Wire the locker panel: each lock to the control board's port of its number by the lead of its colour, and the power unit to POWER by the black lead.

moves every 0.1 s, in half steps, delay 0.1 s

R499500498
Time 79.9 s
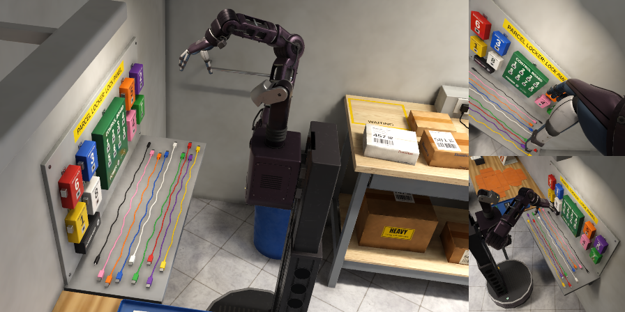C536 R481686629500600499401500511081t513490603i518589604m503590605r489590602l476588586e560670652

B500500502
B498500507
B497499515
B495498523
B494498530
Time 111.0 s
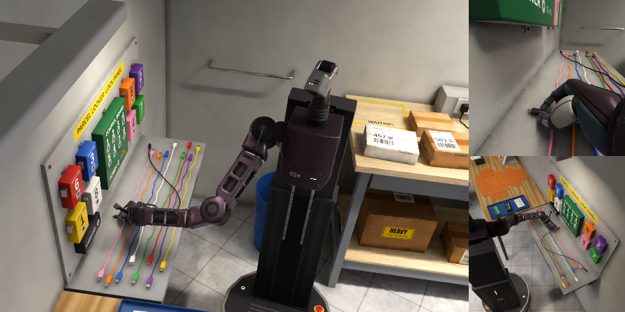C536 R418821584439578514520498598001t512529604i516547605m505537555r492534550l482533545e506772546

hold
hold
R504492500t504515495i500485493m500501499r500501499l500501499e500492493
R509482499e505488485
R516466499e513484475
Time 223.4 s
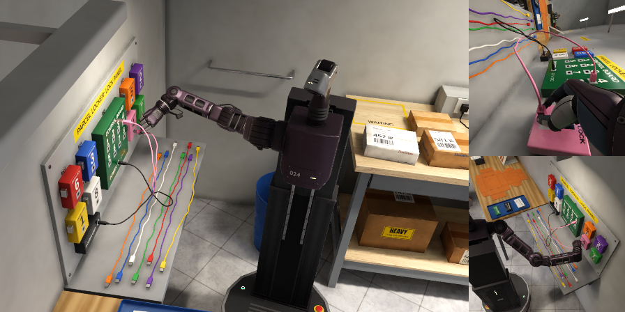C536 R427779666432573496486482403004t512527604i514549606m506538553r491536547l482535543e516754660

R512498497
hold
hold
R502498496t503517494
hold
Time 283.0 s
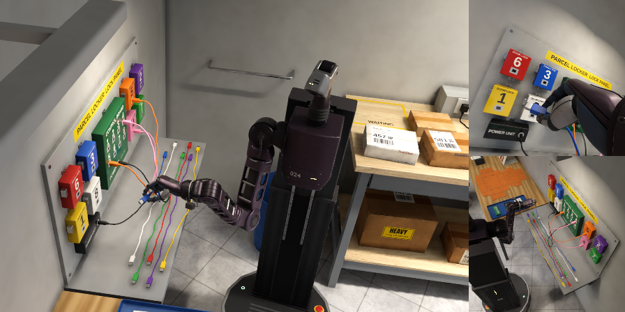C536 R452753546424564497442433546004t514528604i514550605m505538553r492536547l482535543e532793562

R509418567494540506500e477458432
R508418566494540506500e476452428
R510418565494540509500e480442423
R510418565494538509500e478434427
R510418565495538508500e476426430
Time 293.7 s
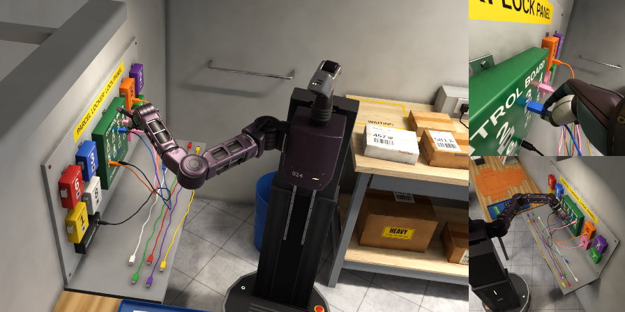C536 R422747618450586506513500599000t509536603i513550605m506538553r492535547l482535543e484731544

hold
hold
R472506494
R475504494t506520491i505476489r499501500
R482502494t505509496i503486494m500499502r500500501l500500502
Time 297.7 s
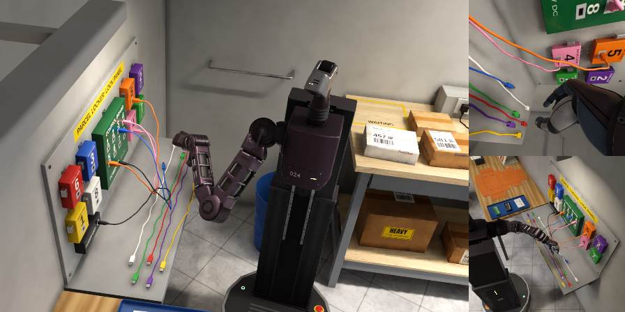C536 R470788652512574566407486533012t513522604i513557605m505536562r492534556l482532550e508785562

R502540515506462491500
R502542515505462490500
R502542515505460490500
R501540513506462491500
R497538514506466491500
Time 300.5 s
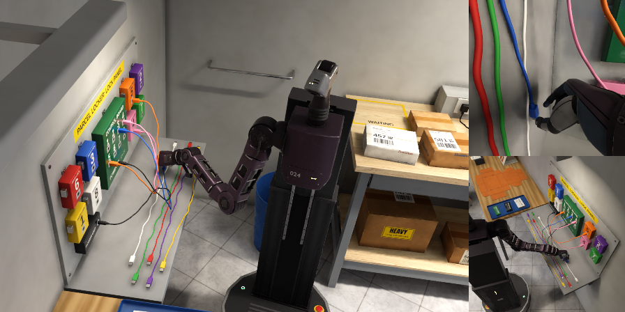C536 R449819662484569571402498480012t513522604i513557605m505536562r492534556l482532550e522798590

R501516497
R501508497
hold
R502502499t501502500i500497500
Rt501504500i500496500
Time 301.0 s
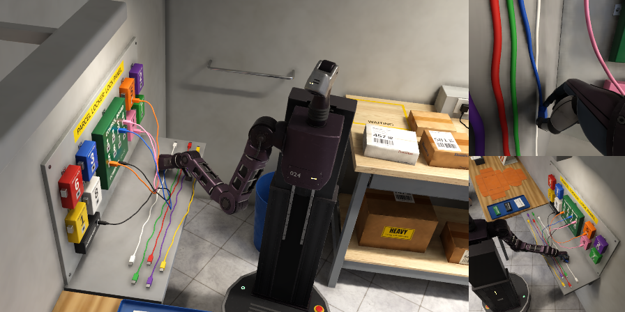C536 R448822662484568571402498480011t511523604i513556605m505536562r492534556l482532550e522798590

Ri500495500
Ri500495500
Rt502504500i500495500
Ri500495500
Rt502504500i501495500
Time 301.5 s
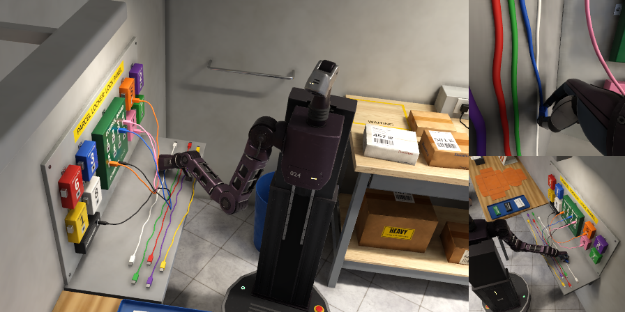C536 R449822662484568571402498480005t511526604i513550606m505536562r492534556l482532550e522798590

Rt502503500i500499500
Rt502506499i501494498
Rt503511497i502489496m500500498r500500497l500500498
Rt503513497i502487496m500500497l501500498
R502494499i502488496l501500498
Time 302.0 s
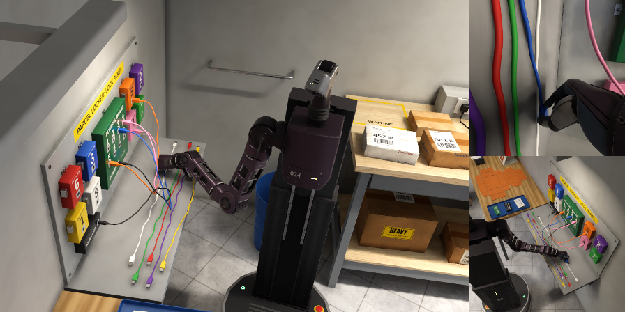C536 R449822662484568571402498480003t511526604i514547606m505537560r492534553l482532549e522798590

R506484499m500500497r500500498l501500498
R512472497t503513496i502488495r500500498l500500498
R521458496m500500497r500500498l500500498
R532448494
R539444495m500500497r500500498l500500498e508502495
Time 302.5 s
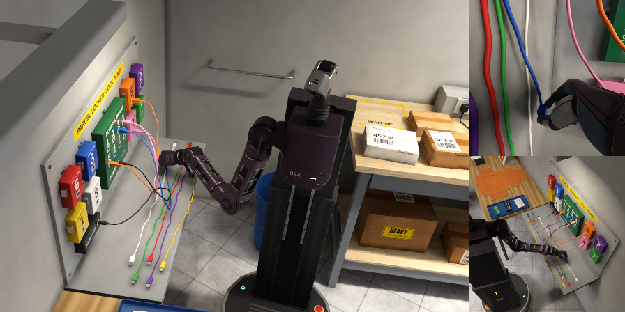C536 R452814662484569571402498480002t511527605i513547606m505537556r492534551l483532546e524799589

R542444492499498503500e510502496
R543448490498496504500
R536450487494494509500m500501498r500501498l500501499
R527452483491490515500
R516456481485486521500
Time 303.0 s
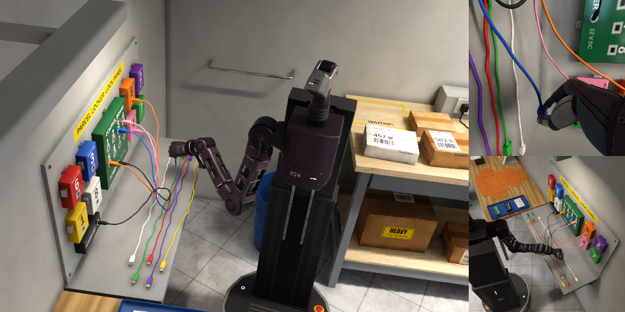C536 R461800659476570567404491475003t511527605i513547606m505538553r492534548l482533544e529800590

R510458478483482525500
R506456475482480528500e530506526
R505458474483480529500r499501499l500501499e548506539
R505458474482480528500e558504544
R506460472482480528500e541500531
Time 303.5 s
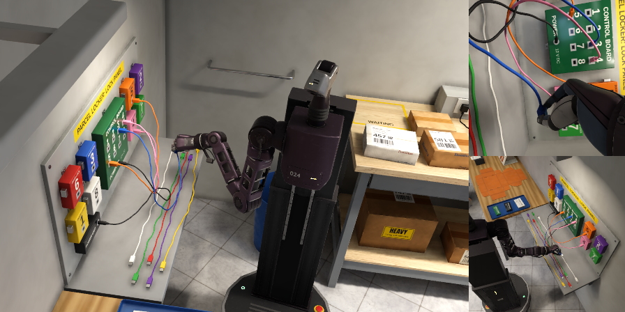C536 R462790652450570550414464464003t511527605i513547606m505538553r491535547l482534543e538801598

R504460465480478529500e511500507
R500458455481476526500e496502493
R497456438482474523500e495500489
R496452425480474522500e497500483
R495452413479472520500e493500478
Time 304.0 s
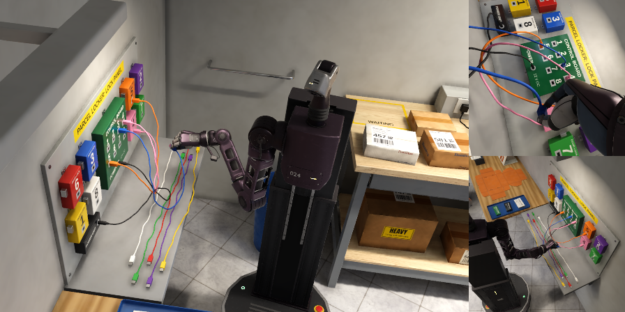C536 R461777636425562522436438455003t511527605i513547606m505538553r491535547l482534543e540801597

R494450407481470519500e490500476
R493452405483470518500
R490452405480470517500e495500480
R492452404480470517500
R493452405480470517500
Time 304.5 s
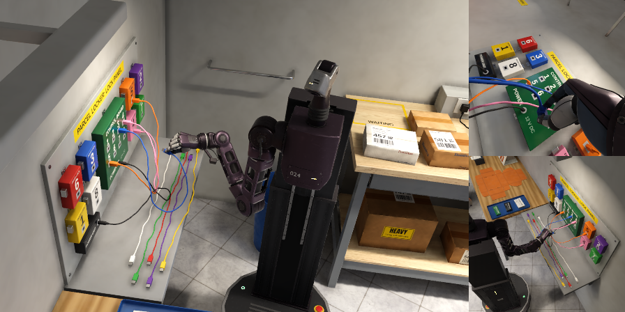C536 R458765614415552494456423453003t511527605i513547605m505538553r491535547l482534543e538801591

R492452404481470519500
R490452405481472519500e490498476
R484454406480472517500e488498477
R479458409477474516500e490496480
R466464411475478516500e483492468
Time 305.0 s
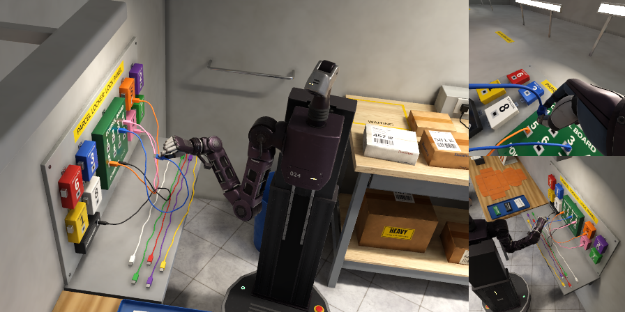C536 R454753588413535464480410461003t511527605i514547605m505538553r491535547l482534543e535800584

R453472414472480515500e473488449
R443478416468482513500e460480433
R435482418467486511500e458474429
R431486423469488510500e459470434
R430486428471490511500e457468442
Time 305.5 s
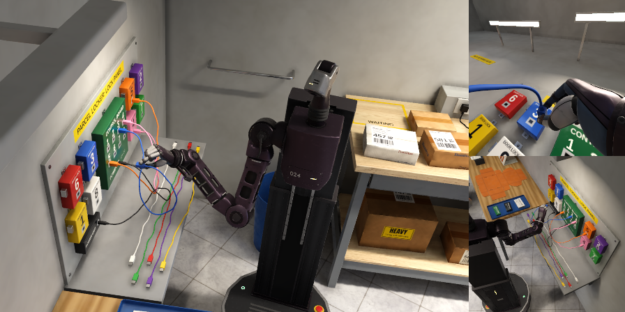C536 R439746566417512445495401485003t511527605i514547605m505538553r491535547l482534543e526795568

R435488444476492508500e455470458
R437492459482494504500
R444496478488496503500
R452496495
R463496502
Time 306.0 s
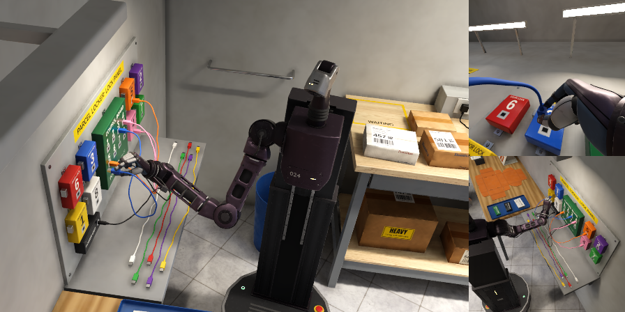C536 R423744557420500440500400500003t511527605i514547605m505538553r491535547l482534543e514788562

R476498503
R487500501
R494500501
hold
hold
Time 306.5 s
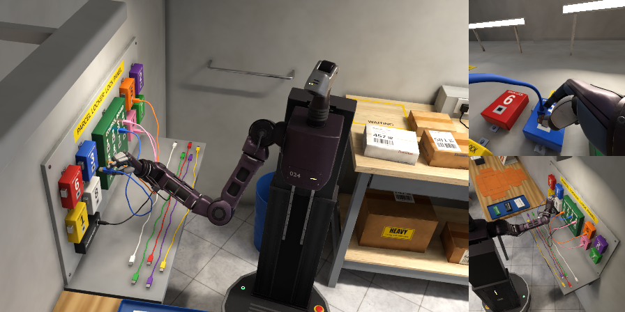C536 R419744557420500440500400500003t511527605i514547605m505538553r491535547l482534543e511787563

hold
R497498499496498500500
R489496502488498500500
R483496503486498500500
R480496503486498500500
R482498502
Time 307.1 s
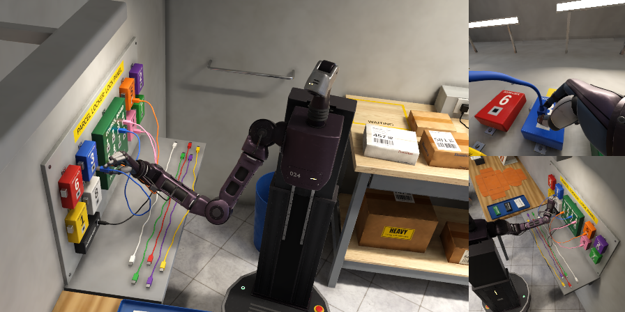C536 R415743558421495439500400509003t511527605i514547605m505538553r491535547l482534543e508785562

R487498501
R491498501
R494500501
hold
hold
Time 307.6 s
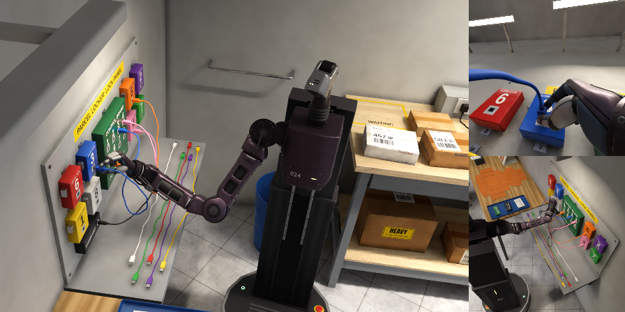C536 R413743558421494439500400510003t512527605i514547605m505538553r491535547l482534543e506784563

hold
R497500499t503522492i504480491m500500501r500500501l500500501
R496500500t505533484i506469482
R493500500t506537479i508465477
R488500500m500500499r500501499l500501500
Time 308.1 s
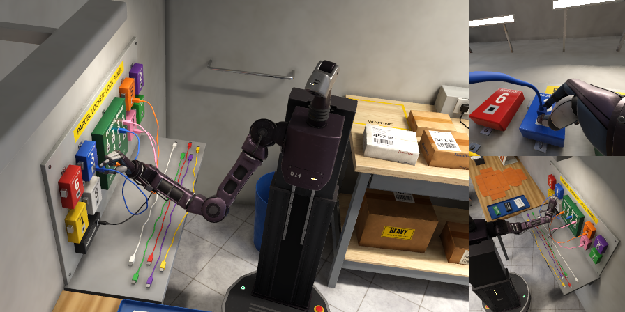C536 R412744558421494439500400510002t511528604i514546605m505538554r491535548l481534544e505784563

R486500500
R479502501
R475506501
R472506501
R472508501
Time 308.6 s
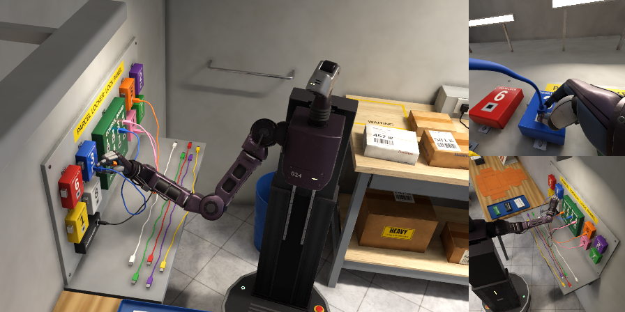C536 R410744558422494438500400510001t513529604i514547606m505538553r491536547l481535543e503783564

R469508500
hold
R473508498
hold
hold
R483506499t502527487i505470484
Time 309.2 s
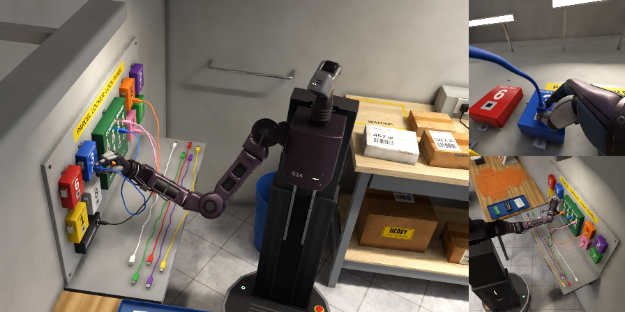C536 R409744559422493438501400510001t515530604i514548606m505538553r491536547l481535543e501782565

R494504501499502498500t500510497i501489496
R510502505t500499500i500501500
R529502513t500497500i500503500
R551500518t500495500i500503499e536520494
R570496518500498500500t499492500i499506498m500498503r500498502l501499503e546524495
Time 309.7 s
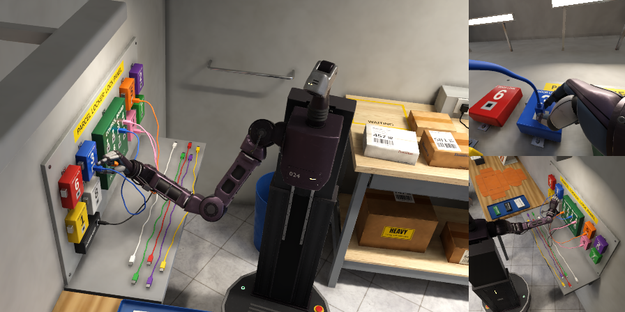C536 R414745561421494439500401510006t515527604i514553606m505538553r491536547l481535543e507785564

R574496513501494494500t499495501m500498504r500499502l500499503e549526503
R569498509503490489500t498498501i499503500m500500505r500499505l501498504e545526512
R563498506502484485500m500500505l500500502
R560498502504478481500t499500500m500500505l500500501
R558498499506474475500m500500504r500500502l500500501
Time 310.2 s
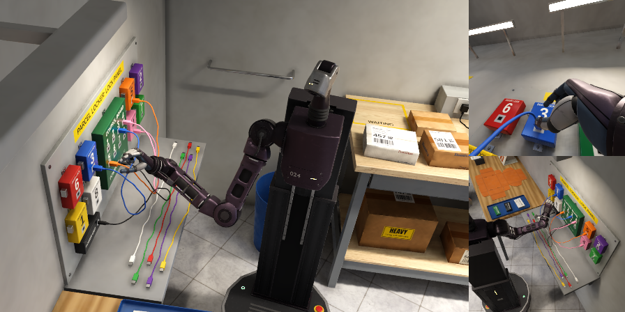C536 R431744563428504431488401507012t513522605i513557605m505536560r491535552l481534547e518792567

R558498499506472472500m500500502
R557496497505470474500m500501501r500500502
R557496497505470474500l501500501
R554498497506472472500e508516561
R552502496508474471500r500499501e510516584
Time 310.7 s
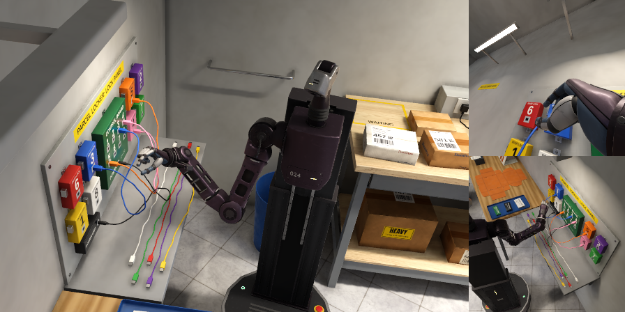C536 R446745562451524416464407495012t513522605i513557605m505537562r491535555l482534549e522797580

R547508496507478470500l500499501e513514589
R540516496509484469500e514508583
R532524494512490467500e514504571
R522532493514496465500e513500567
R517538494514500463500e512496573
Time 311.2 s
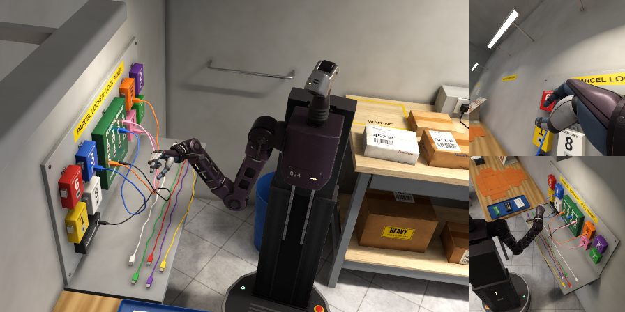C536 R456750561471543414440423481013t513522605i513557605m505537562r491534555l482533550e526799600

R516540492517502463500e508490577
R516540492517502463500e502484579
R516540492517502463500e496480578
R515540493517502463500e490474575
R515540493517502463500e485470571
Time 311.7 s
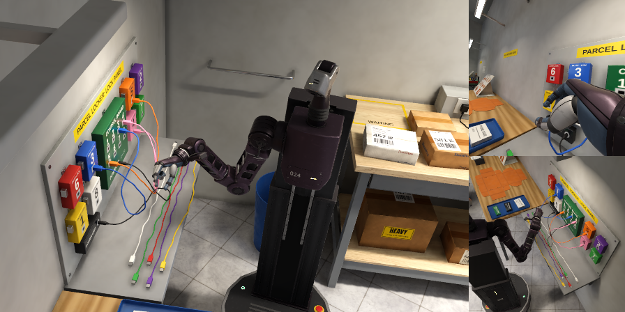C536 R460762560488562423418450473013t513522605i513557605m505537562r491534555l482533550e526795620

R516540492517502463500e478466568
R515540490517504463500e474462564
R513544490516504464500e471464551
R510548489515506467500e474470537
R504556481511512472500e482480523
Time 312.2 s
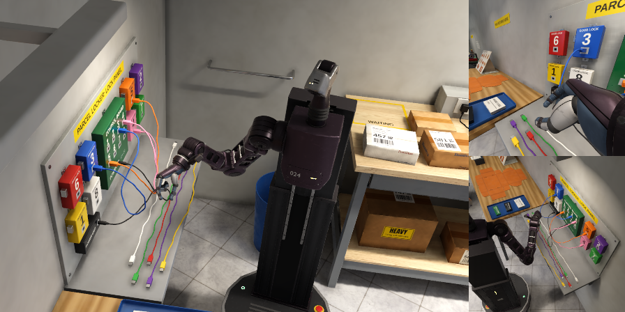C536 R464774558508573433406483471013t513522605i513557605m505537562r491534555l482533550e520786634

R497566473507518477500e492490510
R489582464502524485500e512518478
R482590457501530490500
R478594453499534494500
R474592455497534495500e540542428
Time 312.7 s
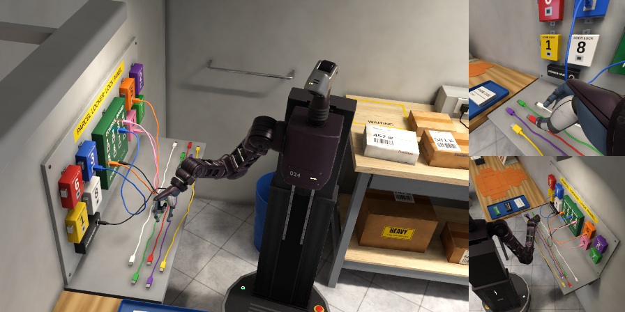C536 R460795549503574433400498493013t513522605i513557605m505537562r491534555l482533550e525792625

R470580462498528497500e519524448
R463566474499522498500e502516458
R452550487500514500500
R446534496500508500500
R443522503
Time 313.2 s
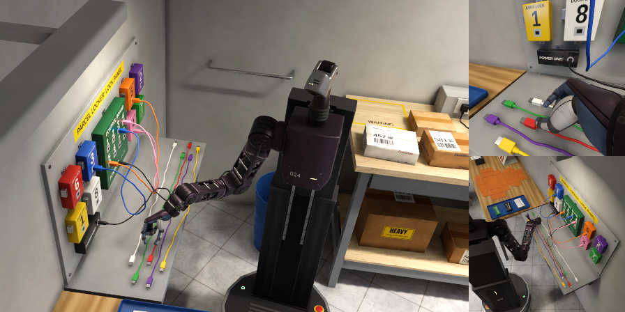C536 R449811543493573432400500510013t513522605i513557605m505537562r491534555l482533550e525796615

R447518505
R458514505
R472508504
R485504502
hold
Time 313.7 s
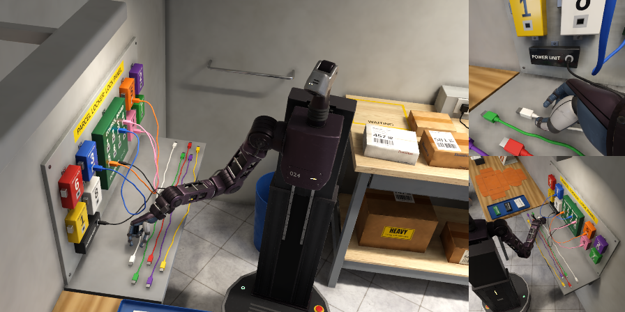C536 R439814545493573432401500510013t513522605i513557605m505537562r491534555l482533550e518794614

R499500498
hold
hold
hold
R502504492
R500508481
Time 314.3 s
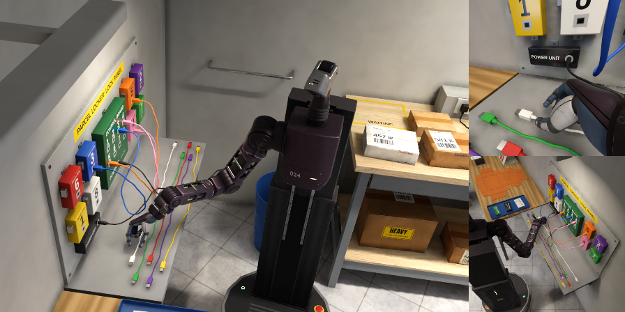C536 R439815544493573432401500511013t513522605i513557605m505537562r491534555l482533550e518794614

R497514469501500502500
R496518463500500504500
R497522469
R499522475
R499516484
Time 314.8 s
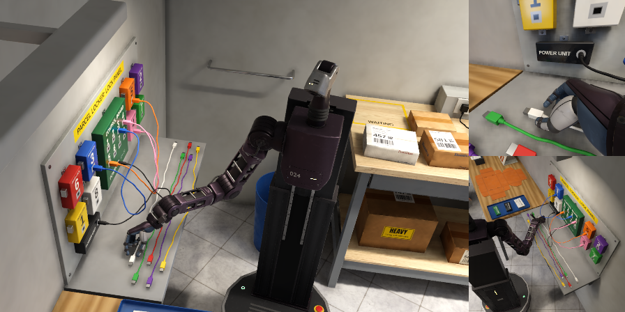C536 R438820536491573432401498510013t513522605i513557605m505537562r491534555l482533550e517796606

R501512490
R502506496
hold
Rt499505500i500495500
R502502499
Ri501494500
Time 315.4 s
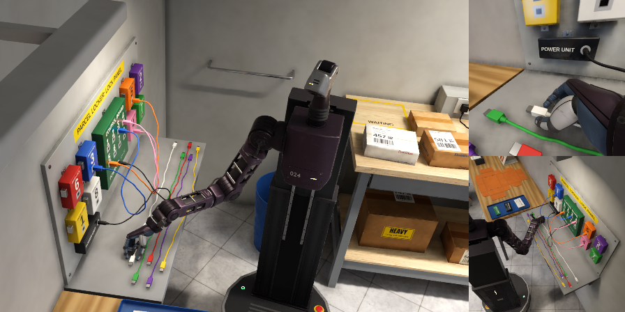C536 R438821535491573432401498511009t514524605i513555606m505537562r491534555l482533550e517796605

Rt499505500i501494500
Rt498505500i500494500
Rt498503499i500496499
Rt499508497i501492497m500500499r500500499l501500499
Rt500514495i503487495m500500497r500500497l501500498
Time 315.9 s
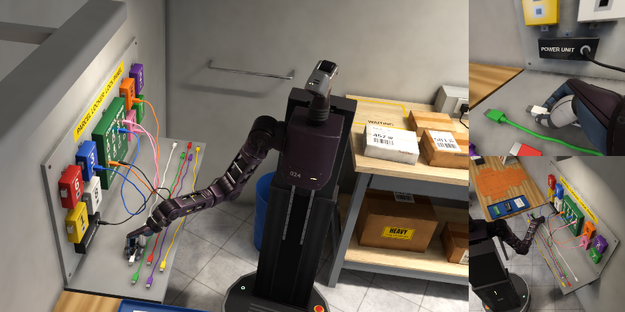C536 R438821535491573432401498511005t514526605i513550606m505537562r491534555l482533550e517796605

Rt500515495i503487495
Rt499516495i502486495m500500497l501500498
R502500499t499515495m500500497r500500498l501500498
R503492498r500500498
R506482499m500500497r500500498l500500498
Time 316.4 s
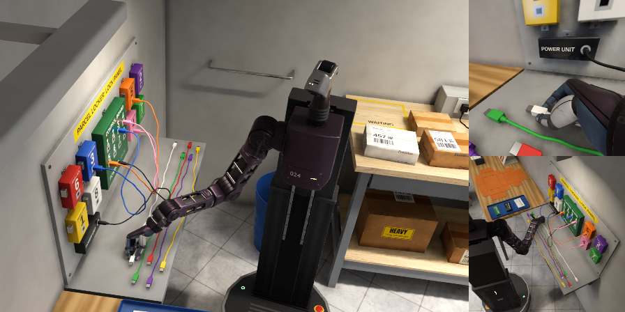C536 R438821535491573432401498511003t514527604i513550606m506537557r492533552l483533546e518796605

R512468497t501510497i502490496r500500498l500500498
R522456498t501507498i501493498m500500498r500500498
R531444497m500500498r500501498l500501499
R536438497501502502500m500500499r500501499
R537438498503504505500i502491497r500501500l500501500e513504502
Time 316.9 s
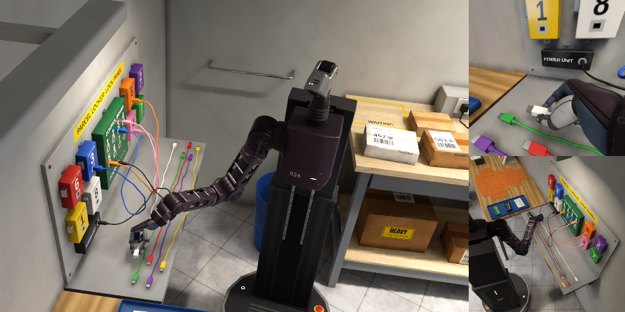C536 R443809535490573433401497511004t513527604i513551606m506537554r492534549l482534544e520797606

R536442501504506510500t501509498i502490497r500501499l500501500e515504498
R529444508507510515500t501511497i502489496l500501499e521506492
R522446512510516520500t501512496i501488495m500501499e523506488
R515448517511520526500t502514496i502486495r500501499e511502498
R513448520512522528500t502515495i502486495e508502502
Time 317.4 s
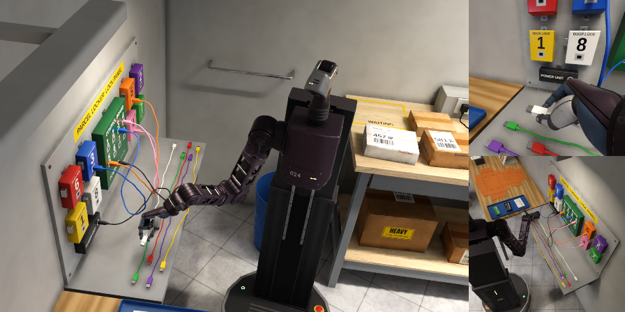C536 R449795538472575440404482522004t514527605i513550605m506538554r492535548l482535543e525798604

R511450521514524529500m500500499e512504493
R511450521514524529500r499501499
R511450521514524529500
R510450520514524529500
R508450521515524528500e523508469
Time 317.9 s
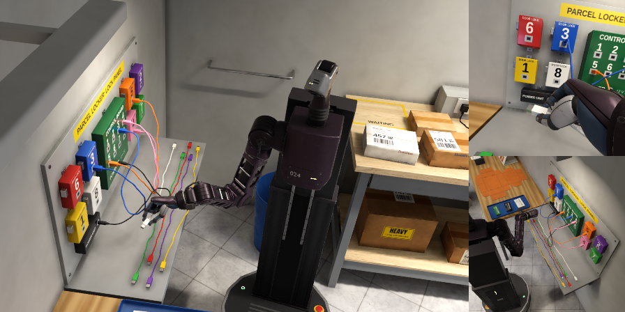C536 R451782545442570458419455537004t514528605i513550606m506538553r491536547l482535543e529800600

R509450522515524528500
R509452522514524529500
R508452521515524531500
R508450521515524531500
R508452521514524529500
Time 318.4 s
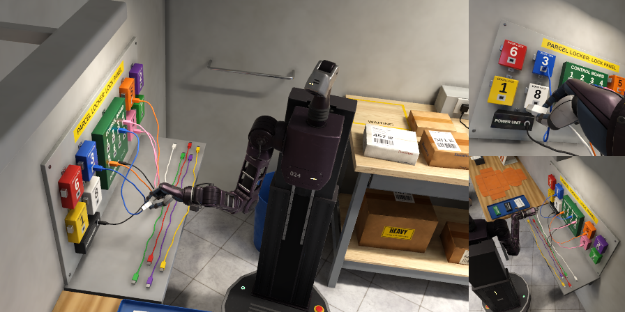C536 R452769551419556482443431545004t514528605i513550606m506538553r491536547l482535543e533800594

R508452521514522529500
R508452521515524528500t501512496i502487495e488498496
R509456525510524524500t500508498i501491498
R508460532504526518500t500507498i501493498m500500501r500500501
R508466542497528511500l500500501e505500471
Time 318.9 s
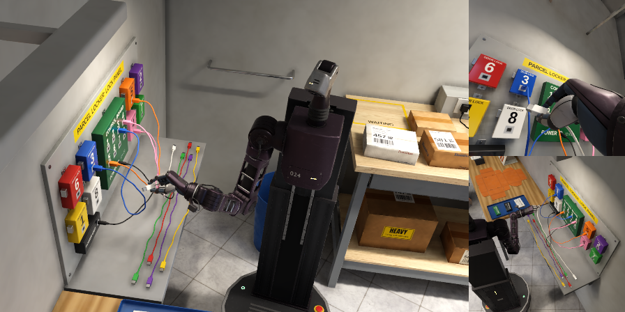C536 R453756559407537505469417547004t514527605i513550606m506538553r491536547l482535543e531800592

R507470550490530504500m500499502r500499501e520500450
R508476554485530498500e525498435
R508480559480530494500t500508498i501491497e519492429
R509480563476532491500t501510497i502489496e502488435
R507480564475532490500t500508497i501491497m500501499e486484440
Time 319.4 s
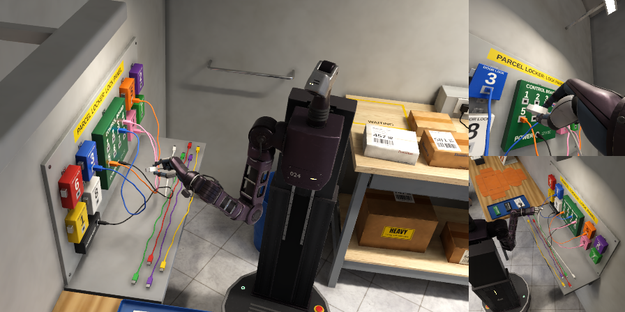C536 R454750574412542524482426565004t514527605i513550606m506537555r491535548l481535544e535799577

R507480564478532490500t501510497i502490497r500501499l501500499e480480437
R509480563478532490500t501512496i502489496e474476436
R509480563478532490500t501513496i502488496m500500499l500500499e472466425
R507480564476532491500t501514496i502486495r500500499e472454414
R507480564476530491500t500515495e467444410
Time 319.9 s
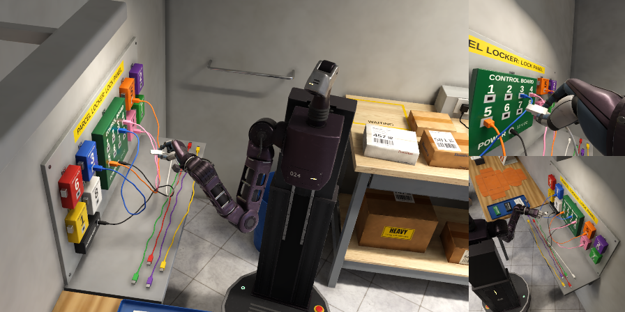C536 R456746591425556536497443582004t515527604i513550606m506538553r491536547l482535543e529791559

R508480559479528492500e461438418
R507488538487518494500e471458450
Rt501514495e487482480
R502498503500502500500t501512496i502487495
Rt500508498i501491497
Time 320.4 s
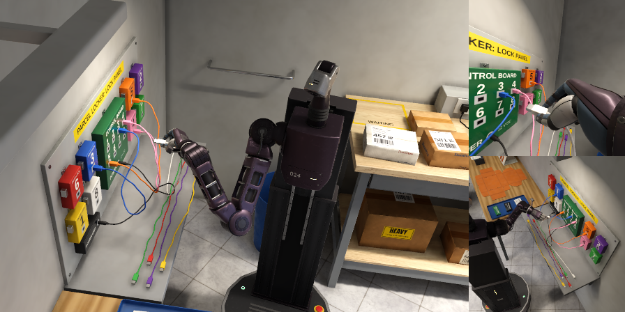C536 R457744600433563539506452587004t514528604i513550606m506538553r491536547l481535543e524782547

R502498499t500506499i501493498m500500501r500500501
Rt500507498l501500501
Rm500500502
R502496518494508499500r500500501e486478481
R500494545483518496500e459452464
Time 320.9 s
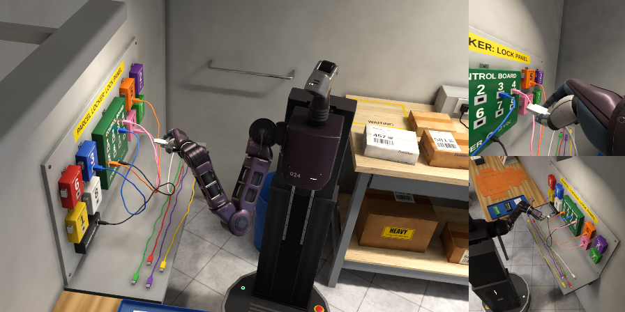C536 R457744601434564540508453588004t514527605i513550606m506538555r491536548l482535544e523781546

R491504565474518495500e439436463
R481518571470512497500t500508498i501491498e433440476
R468538574471504502500t500510497i502490497m500500499e433460502
R459552575468498506500t500511497i502488496r500500499e432472519
R453558572468494508500t500513496i502487495m500500498l500500499e431466522
